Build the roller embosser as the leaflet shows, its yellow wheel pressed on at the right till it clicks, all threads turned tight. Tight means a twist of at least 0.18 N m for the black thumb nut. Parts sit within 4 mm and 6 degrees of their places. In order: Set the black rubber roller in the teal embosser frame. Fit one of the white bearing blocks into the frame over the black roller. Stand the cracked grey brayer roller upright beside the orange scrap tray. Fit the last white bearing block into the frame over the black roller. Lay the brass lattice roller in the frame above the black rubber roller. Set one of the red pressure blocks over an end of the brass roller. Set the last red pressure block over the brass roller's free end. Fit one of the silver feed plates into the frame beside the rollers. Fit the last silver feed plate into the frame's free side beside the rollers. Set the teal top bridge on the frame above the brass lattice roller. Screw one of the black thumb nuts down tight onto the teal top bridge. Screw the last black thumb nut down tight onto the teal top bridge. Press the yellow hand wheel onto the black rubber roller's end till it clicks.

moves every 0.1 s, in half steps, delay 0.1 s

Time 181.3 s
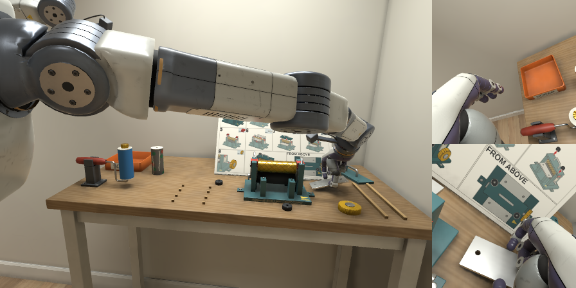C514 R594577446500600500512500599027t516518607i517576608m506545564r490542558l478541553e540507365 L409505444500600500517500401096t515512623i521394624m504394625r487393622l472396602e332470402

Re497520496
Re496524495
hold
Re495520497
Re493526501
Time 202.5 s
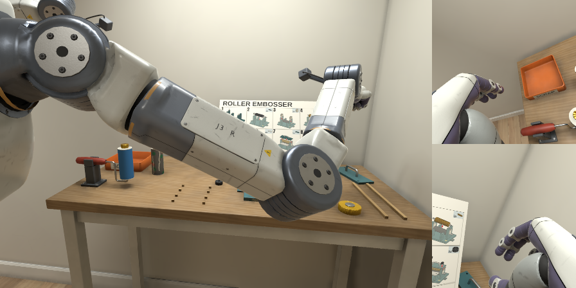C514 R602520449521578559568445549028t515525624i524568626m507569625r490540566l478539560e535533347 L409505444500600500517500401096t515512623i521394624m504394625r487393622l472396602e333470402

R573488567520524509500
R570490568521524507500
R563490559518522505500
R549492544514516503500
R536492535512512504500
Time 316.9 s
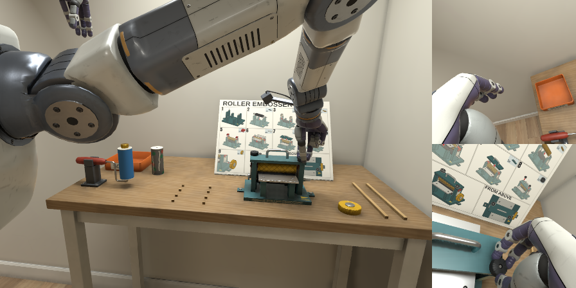C514 R566550430501600500557500582011t507531622i527557624m502557624r490542557l479541551e536465338 L409463444500600500517500401096t515512623i521394624m504394625r487393622l472396602e346454391

Rr499501499l500501499
R502500501
Rt515533485i493482492r500501499l500501500
Rt513528490i493484493m501486493r500501500
Rt505511498i497494498m500495498r500500501
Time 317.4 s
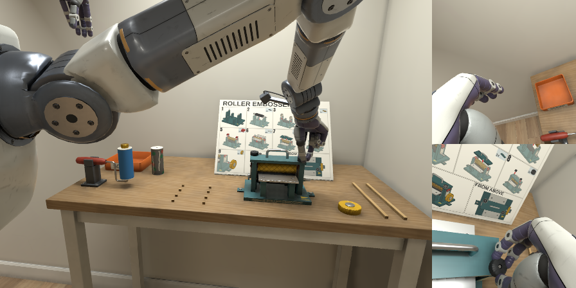C514 R566550430500600501561499579012t508531623i526558625m505557624r490543556l478542551e535465338 L409463444500600500517500401096t515512623i521394624m504394625r487393622l472396602e346454391

Rt500499500i501500500m499501500r500499500
Rt500498499i502502499m499503500
Rt500497499i502504499m499505500l500499500
Rt504492500i501512500m500513500r500499502l501498502
Rt507492502i499511501m501513501r500499506l500499503
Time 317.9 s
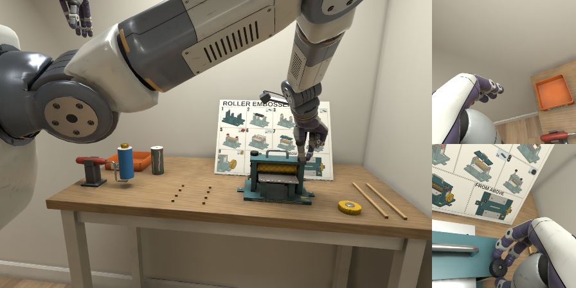C514 R566550431500600501561500579024t508525622i528564624m504564625r490541556l478541551e535465338 L409463444500600500517500401096t515512623i521394624m504394625r487393622l472396602e346454391

Rt506496502m502507501r500499505l501499506
R500500500500498500500t504501501i496504500m502501500l500499504
R500502500498476499500i496502500r500500502l500500502
R500502500498452499500r500500502l500500502e521550466
R501502498500440500500i499499500r500500502
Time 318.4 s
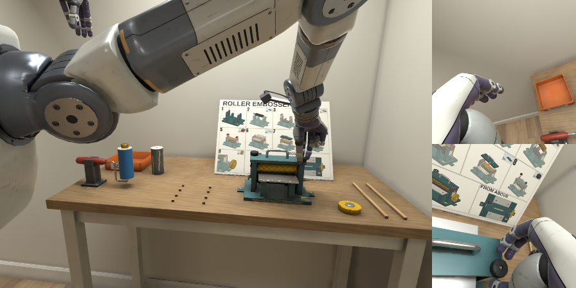C514 R566550430501600500547500588034t515522624i523572625m506571625r490540563l478540557e537469335 L409463444500600500517500401096t515512623i521394624m504394625r487393622l472396602e346454391

R500502500499434502500r500500502
R500502500500432500500r500500502l501500501
R497502501500426500500i501499501r500500502
R497502501500422500500
R499502502500444500500l500499501
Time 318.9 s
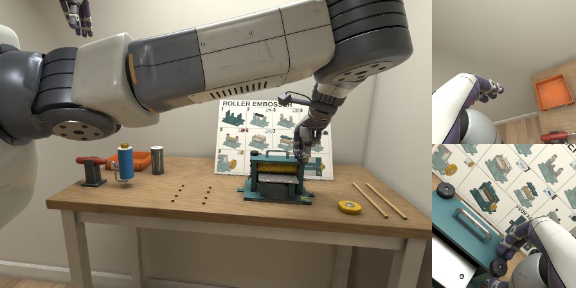C514 R566550430500600500486500599033t515523624i523571626m506571625r490540565l479540559e543488332 L409463444500600500517500401096t515512623i521394624m504394625r487393622l472396602e346454391

R502502501500476500500
R501502498498494499500
hold
hold
Rt500504500i500493499m500496500
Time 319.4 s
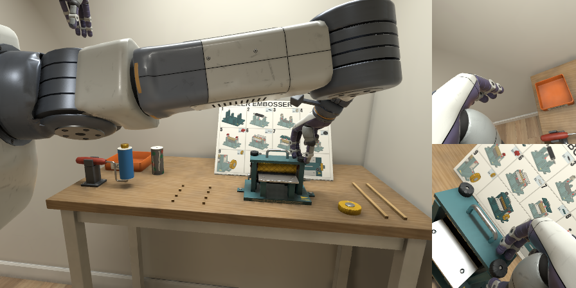C514 R566549431500600500475500597033t515523624i524571626m506571625r490540566l479539560e543490334 L409463444500600500517500401096t515512623i521394624m504394625r487393622l472396602e346454391

hold
Rt500504500m500496500
Rt500504500i500495500m500496500
Rt500499500m500496500
Ri500496500m500496500
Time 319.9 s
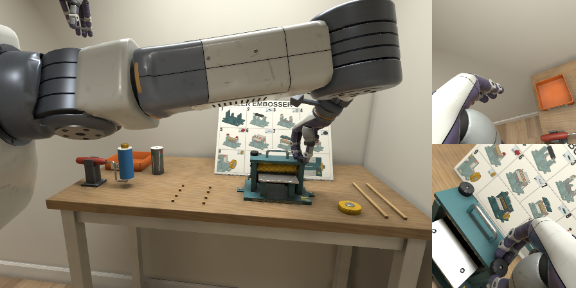C514 R566550430500600500475500597022t515527624i524562625m506564625r490540566l479539560e543490334 L409463444500600500517500401096t515512623i521394624m504394625r487393622l472396602e346454391

Ri500495500m500496500
Ri500495500m500496500
Ri500501500m500498500
Rt501513498i499495498m500495498r500500499l500500499
Rt503527491i498488495m499489494r500500497l501500498
Rt504538484i496481492m499483491l501500497
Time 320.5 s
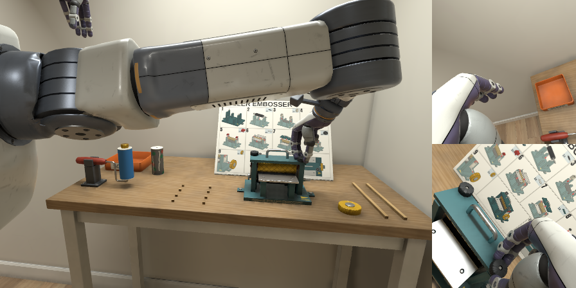C514 R566550431500600500475500597017t515528624i524559625m506561625r490540565l479539559e543490334 L409463444500600500517500401096t515512623i521394624m504394625r487393622l472396602e346454391

R501502498500512500500t504536484m499483491r500500497
R503502499500544500500t504536484i496480492m499481491r500500497l501500497
R505502498499570497500r500500497
R505502498499574497500r500500497l500501498
R508502498501570498500t510536484m501481490r500500497l500500498
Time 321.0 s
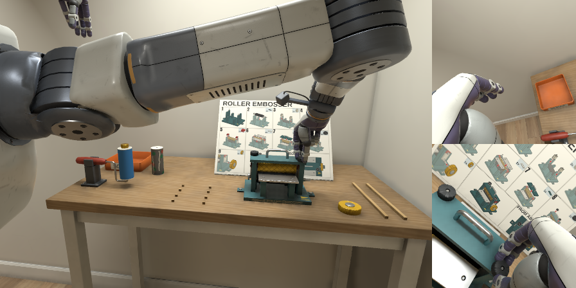C514 R565550431500600500514500599015t508530623i521558625m504561625r490540560l479539555e541481331 L408463444500600500517500401096t515512623i521394624m504394625r487393622l472396602e346454391

R511502497500568500500
R509502496500568500500t514536484i499482492r500501498l500501498
R505502496500560500500m494479489
R504502497501534498500t516536484
Rt518535484r499501499l500501499
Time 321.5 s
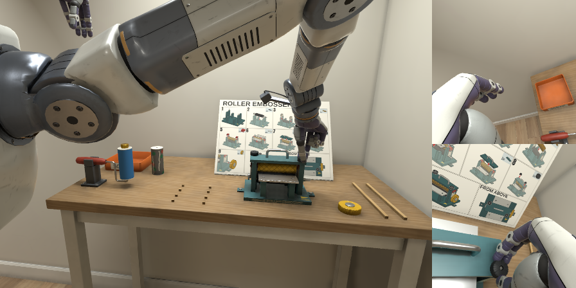C514 R566550431500600501559499581013t506531623i525557625m507560625r491541557l479540552e536467337 L409463444500600500517500401096t515512623i521394624m504394625r487393622l472396602e346454391

R504500497498504499500m500482490
Rt519536484i495482492m502485492r499501499l500501499
Ri494480491m503488494r500502499
Rt517533486i494482492m502489495r500501499
R496502503t506515495i496491496m499495497
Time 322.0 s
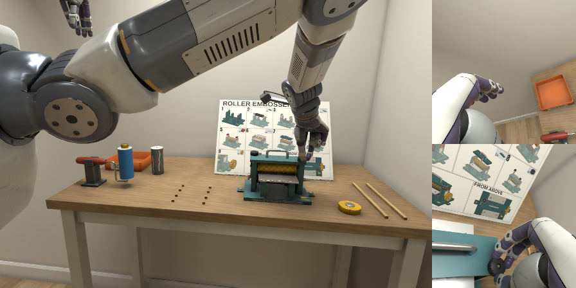C514 R567550430501600500561499579011t510531623i527558625m505556624r490543556l478542551e536466337 L409463444500600500517500401096t515512623i521394624m504394625r487393622l472396602e346454391

Rt497499499i499499499m498499499r500499501
Rt498497500i500501500m499502500
Rt500496500i500504500m499504500
Rt504491500i501513500m499512500r500499502l500499503
Rt507492501i498514500m501515501r500499504
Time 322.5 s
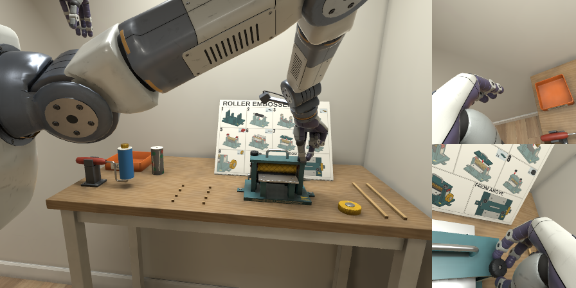C514 R566550430501600500561499579022t508526623i527563625m503562624r490541557l478541552e536466337 L409463444500600500517500401096t515512623i521394624m504394625r487393622l472396602e346454391

Rt506496501i498513500m503510501l501498506
Rt504500501i497508500m503503501r500499506l501499504
R500500500499482502500t502502501i497504500l500500503
R500502500499458502500r500500504l500500502
R502502501500442500500i499499500l500500502
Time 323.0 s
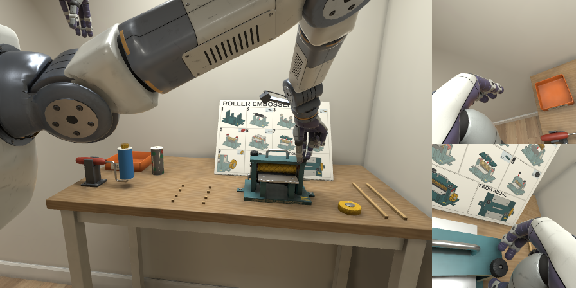C514 R566550430500600500550500587037t515522625i522577625m506571625r490540565l478540558e537468336 L409463444500600500517500401096t515512623i521394624m504394625r487393622l472396602e346454391

R500502500500436500500i499497501
R500502500500434500500i500496501r500500501
R499502502500428500500i500496500m501500500
R499504502498422499500i500496500
R497502501500434500500i501497500
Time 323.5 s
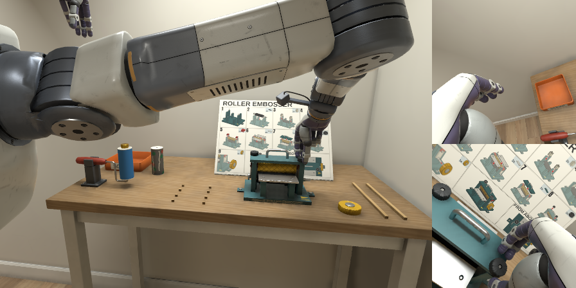C514 R566550430500600500490500599034t515523625i522572625m506571625r490540566l478540559e542487332 L409463444500600500517500401096t515512623i521394624m504394625r487393622l472396602e346454391

R497502501500466500500
hold
Ri502500500
hold
R503502499t500506500i501494500m500496501
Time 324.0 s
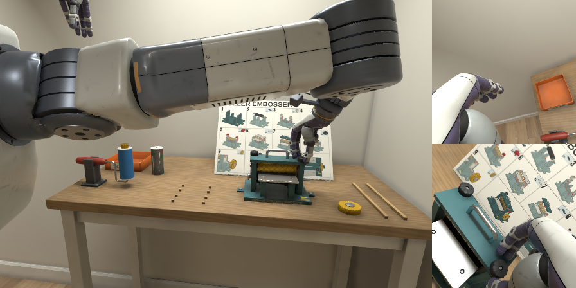C514 R565550431500600500475500597033t515523625i524570625m507571625r490540566l478540559e543490334 L409463444500600500517500401096t515512623i521394624m504394625r487393622l472396602e346454391

Ri500495500
Rt500506500i500494500m500495500
Rt500501500i500494500m500494500
Rt500500499i500494500m500494499
Ri500494499m499494499
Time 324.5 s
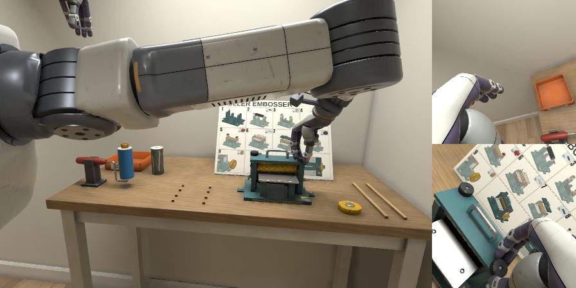C514 R565549431500600501475499597023t515525625i524561626m507565626r490540566l478540559e543490334 L409463444500600500517500401096t515512623i521394624m504394625r487393622l472396602e346454391

Ri500494499m499493499
Ri499499500m500495500
Rm500501500
Rt501516496i498493497m500495497r500500499l501500499
Rt503530490i498486495m499488494r500500497l501500498
Rt504538484i497480492m499482491l501500497
R502502501500506500500i496480491r500500497
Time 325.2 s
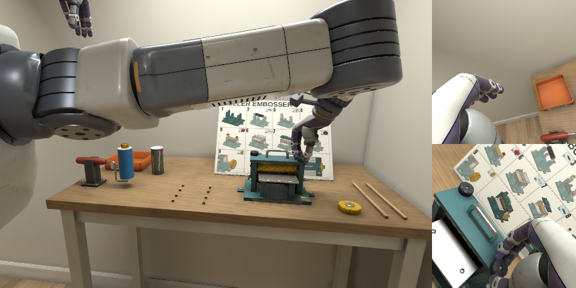C514 R566550430500600500475500597016t516528624i524559625m506560625r490540564l479540558e543490334 L409463444500600500517500401096t515512623i521394624m504394625r487393622l472396602e346454391

R503502499498534499500t503537483i495480491m498482490r500500497l500500498
R504502497498562499500m498482491r500500497l500500498
R505502498500574500500t505537483i495481492r500500497l500500498
R503502499500570500500m502486493r500500497l500501498
R498502499500566500500
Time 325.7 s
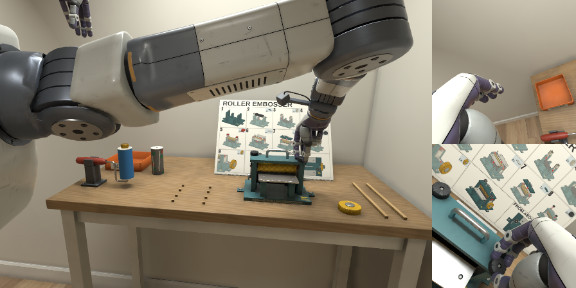C514 R567549430500600500512500599014t514530624i528558625m508559624r490540560l479540554e541481331 L409463444500600500517500401096t515512623i521394624m504394625r487393622l472396602e346454391

R498504499500566500500t508536484i494477490m497483491r500501498l500501498
R501502498500562500500
R504502497498542499500t516535484i498478490r500501498l500501498
hold
Rt519537483r499501499
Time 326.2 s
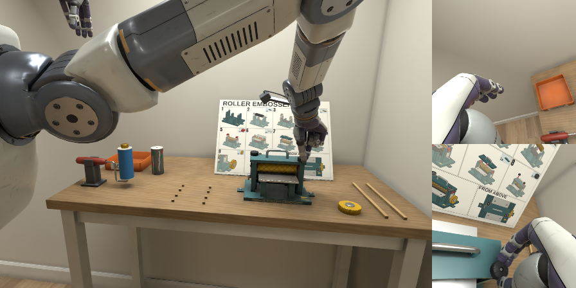C514 R566550431501600501560499580013t506530623i524557625m507558624r490541557l478541551e535464338 L409463444500600500517500401096t515512623i521394624m504394625r487393622l472396602e346454391

R496502500
Rt514535484i491479490m499490495r499502500
Ri490478489
Rt509521493i495487495m500494497r500501500
Rt501502500i504495499m501499500r500499500
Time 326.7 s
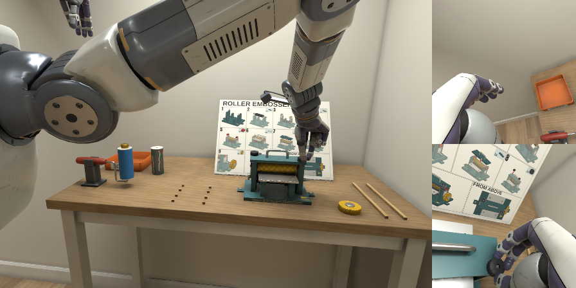C514 R567549430501600500561499579011t510531623i524560626m505553623r490543556l478542551e535464338 L409463444500600500517500401096t515512623i521394624m504394625r487393622l472396602e346454391

Rt501498500i504500499m501502500
Rt501497499i503502499m501504500
Rt502493499i502511499m500511500r500499502l500499501
Rt504490501i498515500m500517502l500498504
Rt504493501i497514500m500517502r500499506l500499503
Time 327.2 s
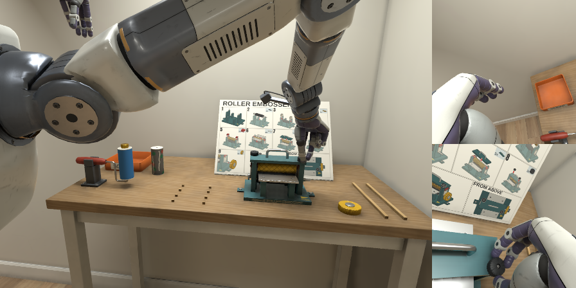C514 R566550430501600500561499579024t511525623i530565625m506562623r490541557l478541552e535464338 L409463444500600500517500401096t515512623i521394624m504394625r487393622l472396602e346454391

Rt503499501i494509500m500508501r500499504l501499505
R500500500500488500500t501502501i495504500m500500501
R500500500499466502500i495501500r500500502l500500503
R500502500499446502500i497498500r500500502l500500502e523554467
R500502500500438500500t501501500i500496501r500500502
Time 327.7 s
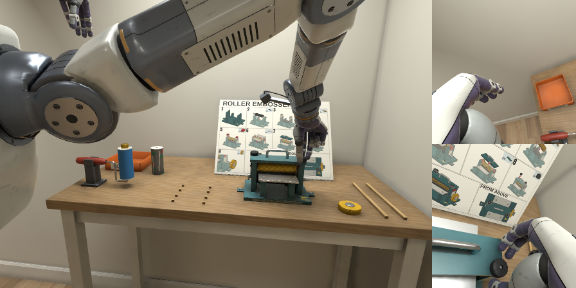C514 R566550430500600500552500585038t514522625i522577625m506572625r490540562l478540557e536466337 L409463444500600500517500401096t515512623i521394624m504394625r487393622l472396602e346454391

R500502500500434500500i500495501r500500502
R497502501500430500500i501495501r500500502l501500501
R496502503500424500500i501496500
R499502502500428500500
R499502502500454500500i502499500
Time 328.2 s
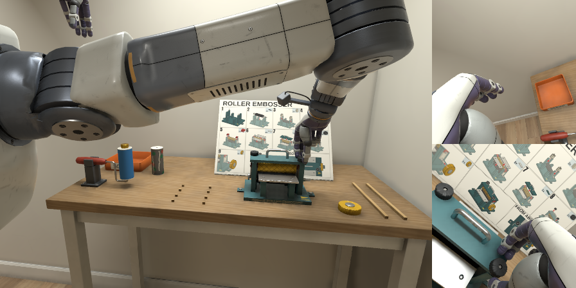C514 R566549431500600501488499599033t515523625i522570626m506571626r490540566l479539559e543488333 L409463444500600500517500401096t515512623i521394624m504394625r487393622l472396602e346454391

R500502500i502499500
hold
Ri501500500
hold
Ri500501500
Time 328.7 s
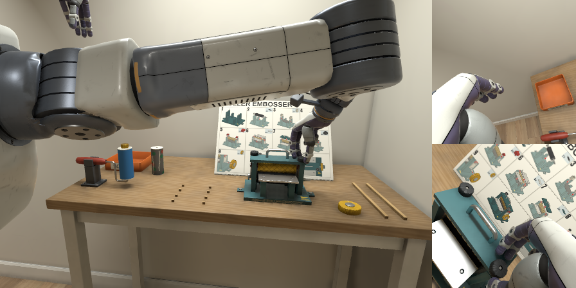C514 R566550431500600501475499597032t515523625i525569626m506571625r490540566l479539559e543490334 L409463444500600500517500401096t515512623i521394624m504394625r487393622l472396602e346454391

Rt500505500i499494500m500495500
hold
Rt500505500i499494500m500495500
Rt499500500i500494500m500495500
Rt500499500i500494500m500495500
Ri500493500m500495500
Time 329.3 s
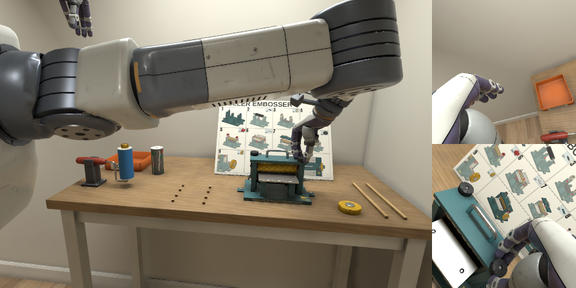C514 R566549431500600501475499597022t515525625i524561626m506563626r490540566l479539559e543490334 L409463444500600500517500401096t515512623i521394624m504394625r487393622l472396602e346454391

Rm500495500
Ri500499499m500495500
Rm500497500
Rt500514497i499491497m500495497r500500499
Rt502529491i497484495m500489494r500500497l500500498
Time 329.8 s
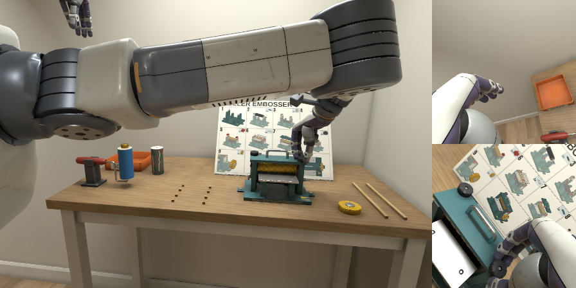C514 R566549431500600501475499597019t515525625i524559626m506559626r490540566l479539559e543490334 L409463444500600500517500401096t515512623i521394624m504394625r487393622l472396602e346454391

Rt504540483i495478491m499482490
R501502498498510499500t504540482r500500497l501500497
R502504496498540499500t503540482i493479491m498481490r500500497
R504502497498566499500i490484493m498480489l501501498e488454475
R505502498500574500500t506538482r500500497l500500498
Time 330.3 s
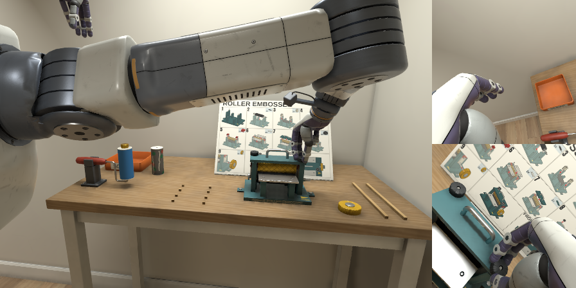C514 R565549430500600500500500600014t512529624i527554625m509561626r490540561l479540556e542485331 L409463444500600500517500401096t515512623i521394624m504394625r487393622l472396602e346454391

R508504498500572500500t510537483i493481491m496477488l500500498
R508502498500568500500t513538483i493483492r500501497l500500498
R509502496498568499500
R511502497500560500500t518538482i495485492m496477488r500501498l500501498
R505502498500538500500t518537483m496475487r500501498
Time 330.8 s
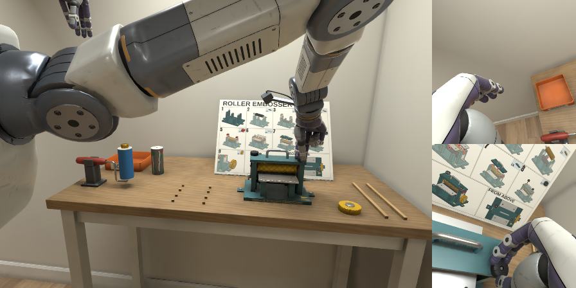C514 R565550431500600501555500583010t506531623i528550624m508561626r490541558l479540553e537468335 L409463444500600500517500401096t515512623i521394624m504394625r487393622l472396602e346454391

Rt520537483m496475486
Rt521536483i492486493r500501499l500501499
Rt522537482i492485492r499502499
Rt521537483m497478488r499501500
Rt512519495i498491496m499488495
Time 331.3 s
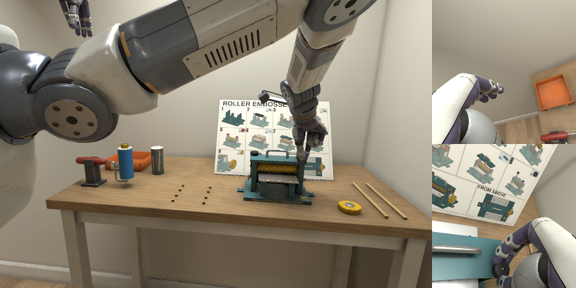C514 R565550431500600501560499580012t505530623i524553625m507561625r490542556l478542551e537468336 L409463444500600500517500401096t515512623i521394624m504394625r487393622l472396602e346454391

Rt500501500i503498499m501500500r501499500l500499500
Rt500499500i503501500m500502500r501499500
Rt500497500i502503500m500504500
R506502497t504490500i502516500m500511500r500499502l501499502
Rt508478500i499531499m500520499r500499506l501499505
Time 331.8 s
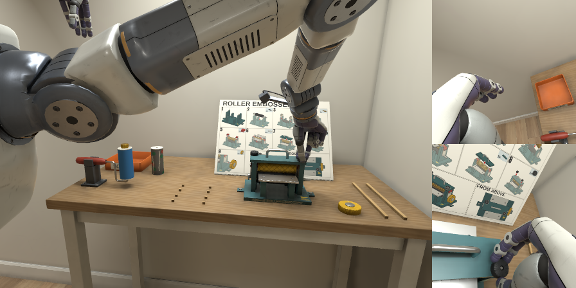C514 R566550431500600500560500580022t506525623i528558625m508566625r491541557l478541552e537468336 L409463444500600500517500401096t515512623i521394624m504394625r487393622l472396602e346454391

Rt507478501i496537498m499528499
Rt505486501i492533496m499517500
Rt503496500i495513499m499506500r499500502l500500502
Ri499497502m499498500r499500502
Ri502491503r500500502l500500502
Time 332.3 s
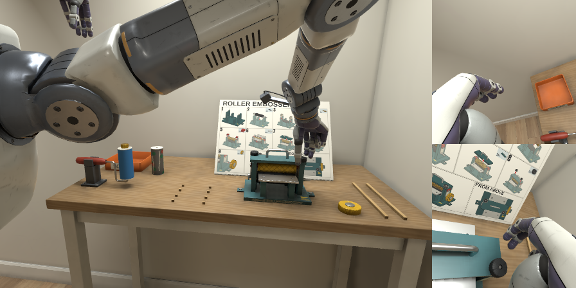C514 R566550430500600500561500580074t514505624i522597623m507590625r490540563l478540557e537468336 L409463444500600500517500401096t515512623i521394624m504394625r487393622l472396602e346454391

Rm500499500r500500502l500500502
R501486498499498497500r500500502
R504466497498494495500i500499500r500500502
R513464489497482489500l501499501
R525482479495464479500
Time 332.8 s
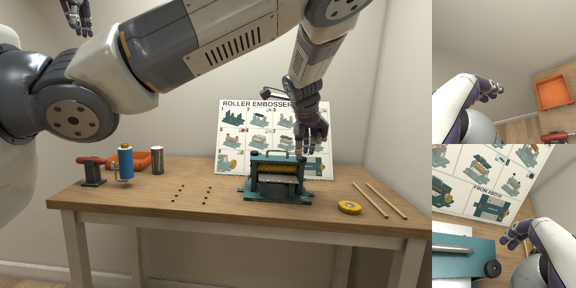C514 R567545429504600499556499583068t515506624i524589625m506589625r490540566l478539559e536466334 L409463444500600500517500401096t515512623i521394624m504394625r487393622l472396602e346454391

R532498474495454472500
R534502471494450469500
R535502469494450469500
R535502469497450469500
R535502469499450468500
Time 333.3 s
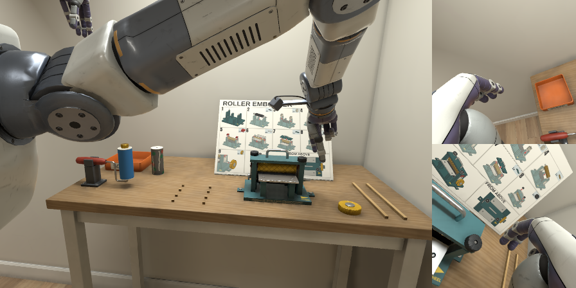C514 R577544422531595502514493599068t515506624i524588625m506589625r490540566l479539560e536468326 L409463444500600500517500401096t515512623i521394624m504394625r487393622l472396602e345454391

R536502467502450467500
R537502465505450469500
R537504465507450470500
R536504467509450471500
R537504470511452472500
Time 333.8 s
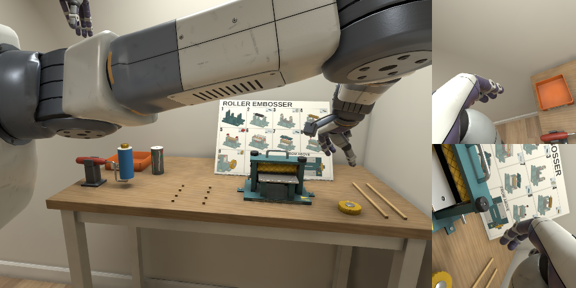C514 R587545414550583525468491594068t515506624i524588625m506589625r490540566l479539560e537490308 L409463444500600500517500401096t515512623i521394624m504394625r487393622l472396602e345454391

R532504474509458475500
R525502479507466479500
R516500488505478487500
R507500495501490494500
hold
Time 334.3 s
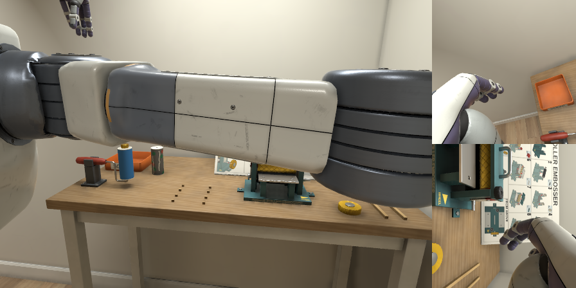C514 R593545410553573543444492582068t515506624i524588625m506589625r490540566l479539560e536508305 L409463444500600500517500401096t515512623i521394624m504394625r487393622l472396602e345454391

R500500500
hold
hold
R500508500e500510500 L500508500e500510500
R500522500e500524500 L500524500e500524500
R500538500e500538500 L500540500e500538500
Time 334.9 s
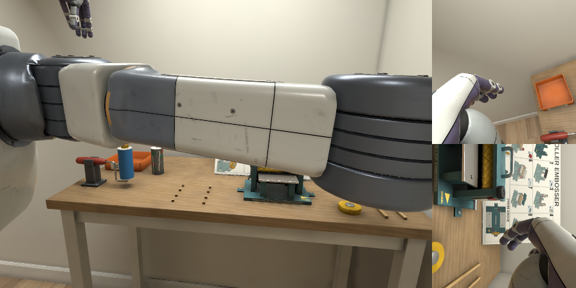C514 R593546410553573543444492582068t515506624i524588625m506589625r490540566l479539560e537508305 L409464444500600500517500401096t515512623i521394624m504394625r487393622l472396602e345454391

R500550500e500546500 L500550500e497546501
R500558500e500552500 L500556500e496550503
R500552500e500550500 L500552500e496548503
R500544500e500544500 L500544500e500544500
R500542500e500542500 L500540500e503542499
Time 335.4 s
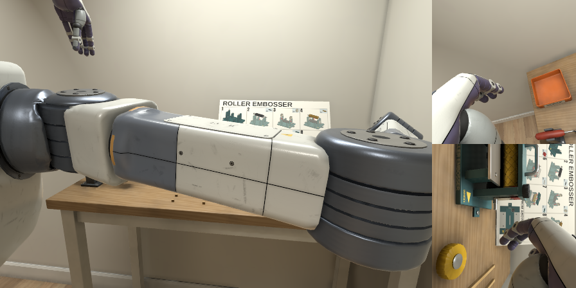C514 R593559410553573543444492582068t515506624i524588625m506589625r490540566l479539560e536520305 L409477444500600500517500401096t515512623i521394624m504394625r487393622l472396602e345466391

R500542500e500542500 L500540500e503542499
R500542500e500542500 L500542500e500542500
R500536500e500538500 L500536500e503540499
R500524500e500530500 L500524500e506530497
R500508500
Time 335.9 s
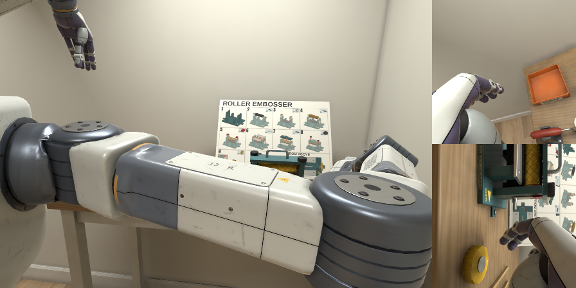C514 R593570410553573543444492582068t515506624i524588625m506589625r490540566l479539560e537532305 L409488444500600500517500401096t515512623i521394624m504394625r487393622l472396602e345478391

hold
hold
hold
hold
R500518500
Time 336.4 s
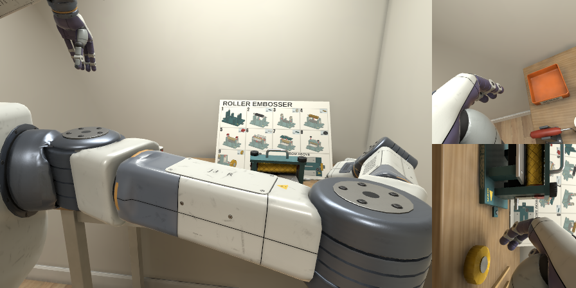C514 R593570410553573543444492582068t515506624i524588625m506589625r490540566l479539560e537533305 L409488444500600500517500401096t515512623i521394624m504394625r487393622l472396602e346479391

R499534497503498499500
R501538498
R500532500
R500518500
hold
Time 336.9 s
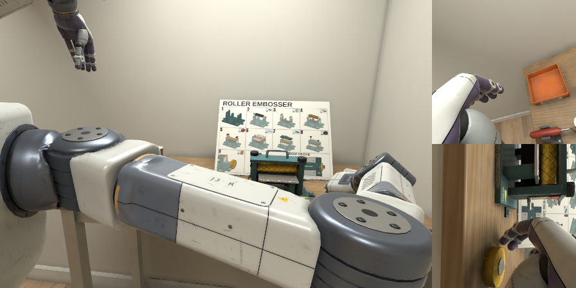C514 R593577410553572544443492582068t515506624i524588625m506589625r490540566l479539560e536537305 L409488444500600500517500401096t515512623i521394624m504394625r487393622l472396602e346479391

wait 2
R500502500t500506500i500494500m500495500
hold
Rt500506500i500495500m500495500
Rt500505500i500495500m500495500
Rt500505500i500495500m500495500
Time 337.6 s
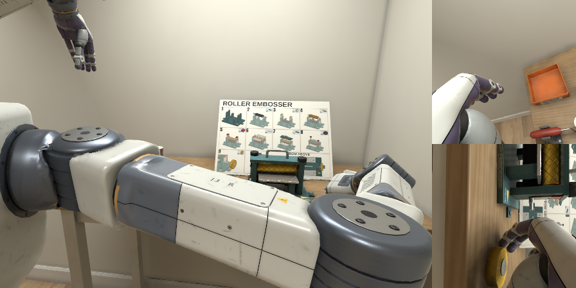C514 R593578410553572544443492582057t515512624i524583625m506583625r490540566l479539560e536537305 L409488444500600500517500401096t515512623i521394624m504394625r487393622l472396602e346479391

R500500500i500495500m500495500
Rt500504500i500495500m500495500
Rt500499500i500495500m500501500
Rt500504500i500498500m500498500
Rt501516498i500494499m500493498r500500498l500501498
Rt502527495i499489498m500487497r500500497l500500497
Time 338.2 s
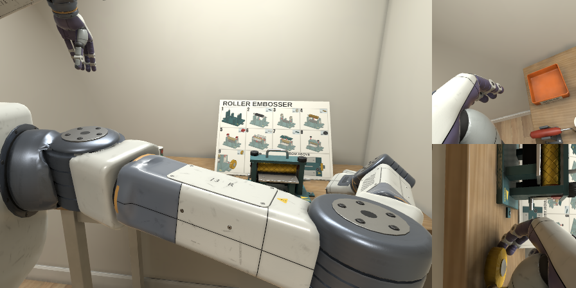C514 R593577410553572544443492582049t515514624i524577625m506579625r490540566l479539560e536537305 L409488444500600500517500401096t515512623i521394624m504394625r487393622l472396602e346479391

Rt502529493i499486497m500487496r500500497l501500497
R499500502499500502500t503529493i498484497m500486497r500500497l501500497
R497486505496502507500i498483497r500500497
R497472510494506515500r500500497l500500498
R494470520491512529500r500500497l500500498
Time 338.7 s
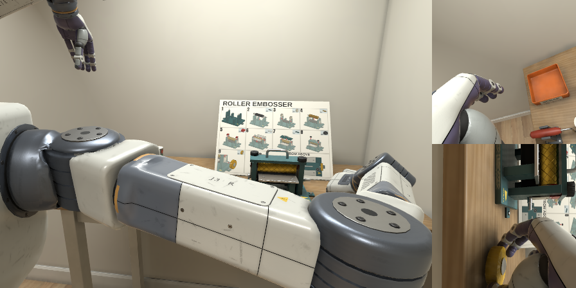C514 R593576410551575543444491583044t515518624i524577625m506576625r490540561l479539555e537534306 L409488444500600500517500401096t515512623i521394624m504394625r487393622l472396602e346479391

R490478527487516545500
R489486533483518552500r500501497l500501498
R491488534482518554500
R491488534484518555500
R490488531487518554500r499501499l500501499
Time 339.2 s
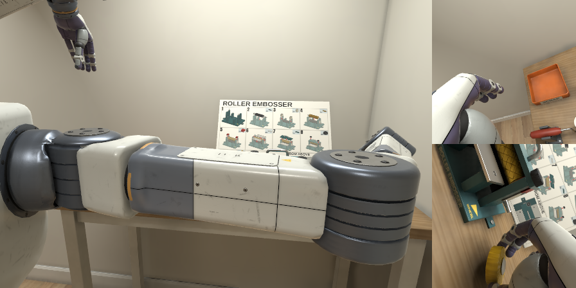C514 R589571417519595526463482591044t515518624i524577625m506575625r490541557l479540552e542527322 L409488444500600500517500401096t515512623i521394624m504394625r487393622l472396602e346479391

R491488529489518553500
R493490530493518555500
R492492532495518556500r500501499l500501499
R491494529496518557500
R489494528499518556500
